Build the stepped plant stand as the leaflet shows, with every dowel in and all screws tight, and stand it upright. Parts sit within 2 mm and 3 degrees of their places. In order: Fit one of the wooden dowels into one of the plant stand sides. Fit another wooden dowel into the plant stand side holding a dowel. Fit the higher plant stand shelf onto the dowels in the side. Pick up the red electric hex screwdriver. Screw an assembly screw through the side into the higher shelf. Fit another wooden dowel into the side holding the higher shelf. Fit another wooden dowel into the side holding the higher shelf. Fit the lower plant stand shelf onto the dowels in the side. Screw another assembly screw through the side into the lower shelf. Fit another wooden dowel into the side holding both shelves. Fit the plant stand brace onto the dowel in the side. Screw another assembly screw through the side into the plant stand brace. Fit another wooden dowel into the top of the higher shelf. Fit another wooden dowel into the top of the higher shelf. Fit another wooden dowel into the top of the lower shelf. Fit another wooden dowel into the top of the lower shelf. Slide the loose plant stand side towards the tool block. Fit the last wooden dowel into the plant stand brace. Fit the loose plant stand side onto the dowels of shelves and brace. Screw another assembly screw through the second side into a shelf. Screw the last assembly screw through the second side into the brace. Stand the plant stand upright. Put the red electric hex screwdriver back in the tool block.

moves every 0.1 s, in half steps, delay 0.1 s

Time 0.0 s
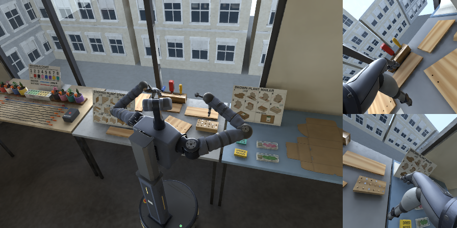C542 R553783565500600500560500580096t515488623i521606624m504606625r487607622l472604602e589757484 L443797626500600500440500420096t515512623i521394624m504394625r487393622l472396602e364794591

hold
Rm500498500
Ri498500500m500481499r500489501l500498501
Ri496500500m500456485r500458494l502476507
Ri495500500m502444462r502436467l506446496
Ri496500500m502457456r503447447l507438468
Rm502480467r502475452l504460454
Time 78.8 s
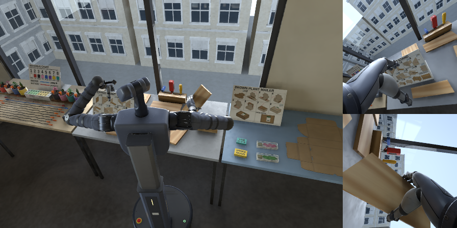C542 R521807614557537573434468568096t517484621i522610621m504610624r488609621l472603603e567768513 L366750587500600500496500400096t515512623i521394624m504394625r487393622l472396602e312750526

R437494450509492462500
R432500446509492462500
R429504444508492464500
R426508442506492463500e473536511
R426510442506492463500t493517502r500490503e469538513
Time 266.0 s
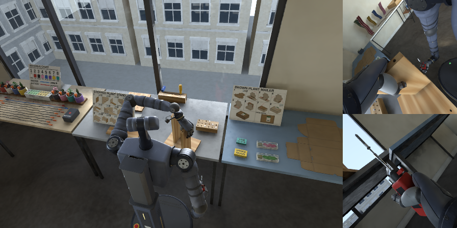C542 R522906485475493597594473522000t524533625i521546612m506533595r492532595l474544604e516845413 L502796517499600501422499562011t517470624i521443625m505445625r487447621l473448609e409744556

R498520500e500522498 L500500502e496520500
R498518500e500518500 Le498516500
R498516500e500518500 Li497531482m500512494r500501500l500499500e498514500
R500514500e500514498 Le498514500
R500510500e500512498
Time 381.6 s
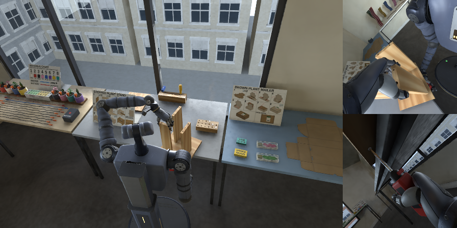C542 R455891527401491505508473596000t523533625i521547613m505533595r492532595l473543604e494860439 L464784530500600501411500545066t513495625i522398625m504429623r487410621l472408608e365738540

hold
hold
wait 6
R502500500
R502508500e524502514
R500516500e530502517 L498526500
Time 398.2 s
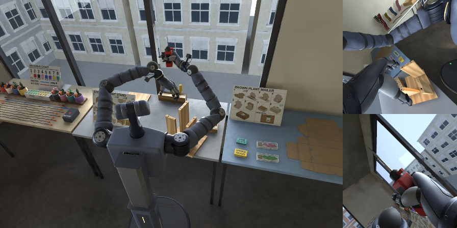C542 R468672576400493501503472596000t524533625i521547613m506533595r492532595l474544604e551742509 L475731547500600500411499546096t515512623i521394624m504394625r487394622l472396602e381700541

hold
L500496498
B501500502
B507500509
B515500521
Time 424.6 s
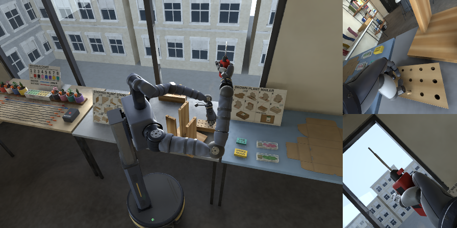C542 R555672545451493587584472546000t524533625i521547613m506533595r492532595l474544604e538742440 L552844588500600500475500597000t518465607i519443608m506456574r490460566l479461559e477767620

Lt499498500i500505500
Lt500501500i500501500
Lt501499498i501502498m500500499r500500499
Lt501497498i501503497m500500497r500500497l501500498
hold
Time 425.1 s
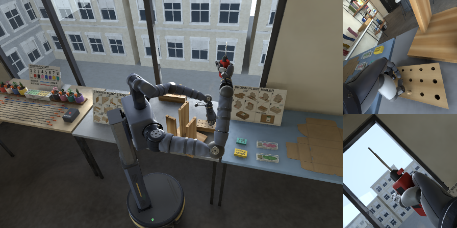C542 R555672545451493587584472545000t524533625i521547613m506533595r492532595l474544604e538742440 L552844588500600500475500597000t518465606i519446608m506456574r490460565l479461559e477767620

Lt500496498i500504498m500500497r500500497l501500497
Lm500500497r500500497
Lt500498499i500503499m500500497l500500498
Lm500500497r500499498l500499498
hold
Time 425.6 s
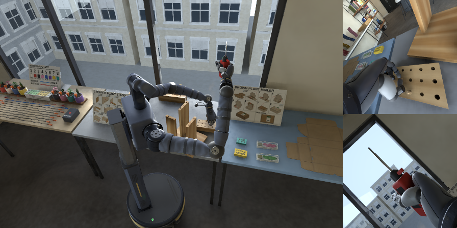C542 R555672545451493587584472545000t524533625i521547613m506533595r492532595l474544604e538742440 L552844588500600500475500597000t518465606i519446608m506456569r490460561l479461556e477767620

hold
hold
L500484500
L500466500
L499446502
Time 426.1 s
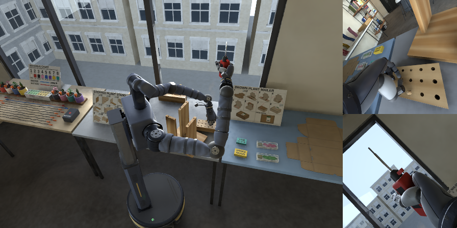C542 R555673545451493587584472545000t524533625i521547613m506533595r492532595l474544604e538742440 L552841588500600500475500597000t518465606i519446608m506456568r490459560l479460554e477765621

L494436501
L480424499500504500500
L460416499500508500500
L447412499500510500500
L444410496500512500500
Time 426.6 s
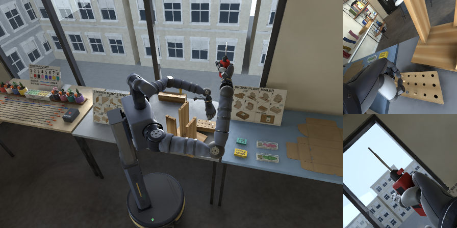C542 R555673545451493587584472546000t524533625i521547613m506533595r492532595l474544604e538742440 L547822588500600501479499598000t518465606i519446608m506456568r490459560l479460554e469753631

L448406491499512502500t501497499
L452404489499512502500t501496499i501504498m500500499r500499499
L457404486499514502500l500499499e476450520
L459402485499516502500t500495498i501505497m500499498r499499498l500499498
L461402484499516502500m500499498r499499498
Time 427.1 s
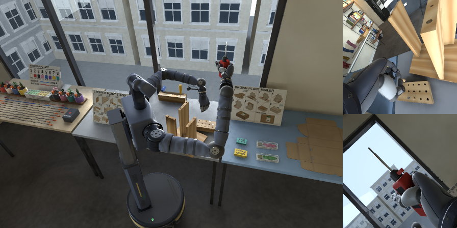C542 R555673545451493587584472546000t524533625i521547613m506533595r492532595l474544604e538742440 L534797586501600500490500600000t518464606i519446608m506456567r490458559l479459554e461740638

L461402484499518502500m500499498r499499498l500499498
L457404483499520502500m500500498
L449410484500522500500
L434428490500528500500
L419450499500530503500
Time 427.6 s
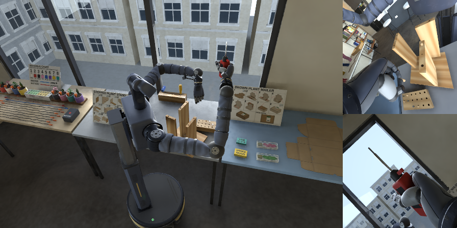C542 R555673545451493587584472546000t524533625i521547613m506533595r492532595l474544604e538742440 L521772581501600500509500600000t518464606i519446608m506455564r489457557l478458552e456731640

L421480506500526503500
L434504508499520502500
L461510507499512502500
Lt500496498r500500499
Li501504498
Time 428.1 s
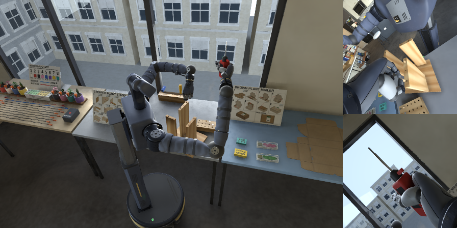C542 R554672546451493587584472546000t524533625i521547613m506533595r492532595l474544604e538742440 L505769583501600500527500596000t518464606i519446608m506455564r489457557l478458552e448731643

Lt500497499m500500502r500501501l501501501
Lm500500503r500501502l501501502
Lr500501503
Li500503498m500501502l500501502
hold
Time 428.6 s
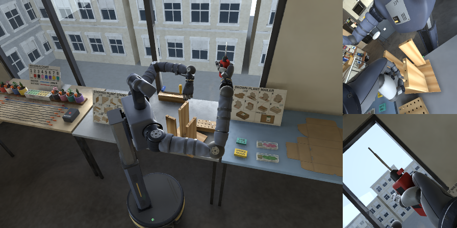C542 R554672545451493587584472546000t524533625i521547613m506533595r492532595l474544604e538742440 L506769583500600500527500596000t518465607i519447609m506456566r490459559l479459553e449731643

L498506499497500500500t501494497i501506496m500500501r500500501
L498516499494500501500t501489494i502511493
L497520500493500502500t502484491i503515490m500499498r500499498l501499499
L499516502m500500497l501499498
L500510500i502515489m500500497r500499497
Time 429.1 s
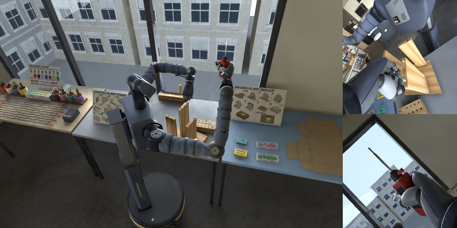C542 R555672545451493587584472545000t524533625i521547613m506533595r492532595l474544604e538742440 L505772582499600496527504596000t517464606i520447609m506456566r490458559l479460554e448733644

Lt503481489i503518487m500500498r500499497l500499498
Lt503478486i504520484m500499498
L499508502t504475484i505523481
Lt505473481i506525478l500500499
Lt506470476i507528473
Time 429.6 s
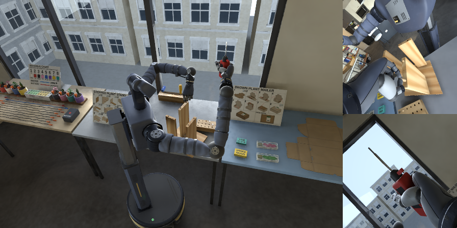C542 R555672545451493587584472545000t524533625i521547613m506533595r492532595l474544604e538742440 L506772582499600496527504596000t517464606i519446609m507455563r490457556l478458551e448734644

hold
L499506502
L499504502
L498504499
L496502499
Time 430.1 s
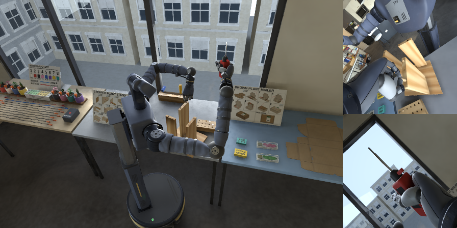C542 R555673545451493587584472545000t524533625i521547613m506533595r492532595l474544604e538742440 L506772582499600496527504596000t518463606i519445609m506455563r490457556l478458551e448734644

L494500501
Lt505472478i508530471
L499500504
hold
L502502501
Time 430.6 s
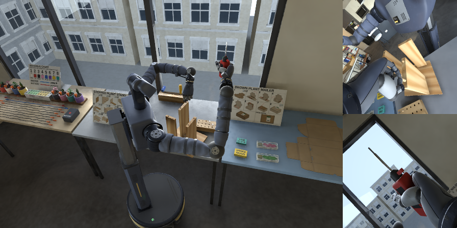C542 R555672545451493587584472545000t524533625i521547613m506533595r492532595l474544604e538742440 L505772583499600496527504596000t518461606i518444610m506455563r490457556l478458551e448734644

L500504500t504477482i507529474m500500499r500499499
L500506500t504479485i507527476
Lt505476482i508529473
Lt505474479i508531470
L500504500
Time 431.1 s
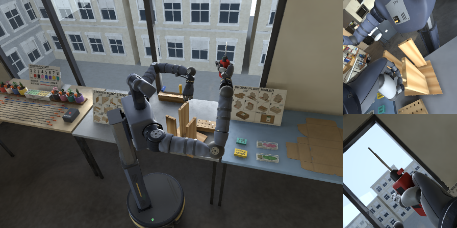C542 R554672545451493587584472545000t524533625i521547613m506533595r492532595l474544604e538742440 L506772582499600496527504596000t518461606i518444610m507455562r490456555l478458551e448734644

L500502500
L502502501
L501500498
hold
L500502497t504475482i508530471
